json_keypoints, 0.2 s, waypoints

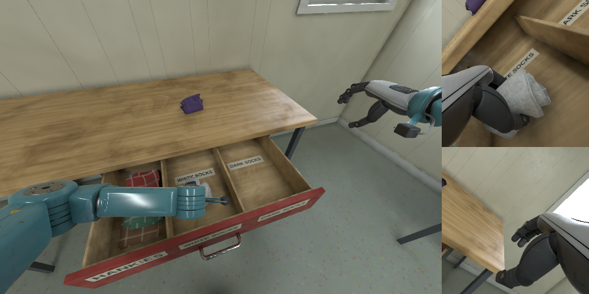R 596 -360 982, 49 8 -87, 85 15 50, 59, tips 15 10 124, 21 84 125, 4 84 125. L 485 87 685, 0 0 -100, -95 -31 0, 25, tips 15 -28 124, 21 -67 125, 5 -68 125. Base. Head 0 45. Camera 211 0 1227, 71 0 -71, 0 -100 0
{"right": {"points": [536.2, -369.9, 1086.1, 561.7, -365.9, 962.4, 629.4, -354.1, 1002.2], "thumb": [14.8, 9.7, 124.3], "index": [21.3, 84.3, 125.4], "middle": [3.9, 83.9, 125.0]}, "left": {"points": [485.4, 87.0, 805.5, 463.6, 79.9, 685.6, 506.3, 94.0, 685.4], "thumb": [15.4, -27.6, 123.9], "index": [20.8, -67.0, 125.4], "middle": [4.5, -68.2, 124.9]}, "base": [0.0, 0.0, 0.000], "head": [-0.002, 0.784]}

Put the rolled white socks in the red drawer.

{"right": {"points": [536.1, -369.0, 1085.5, 561.4, -365.0, 961.6, 629.5, -353.2, 1001.6], "thumb": [14.9, 9.4, 124.3], "index": [21.3, 84.5, 125.4], "middle": [4.0, 84.9, 125.0]}, "left": {"points": [483.3, 85.6, 803.8, 462.2, 78.7, 683.9, 503.4, 92.3, 683.7], "thumb": [15.5, -27.3, 123.8], "index": [20.8, -66.4, 125.4], "middle": [4.5, -68.0, 124.9]}, "base": [0.0, -0.1, 0.000]}
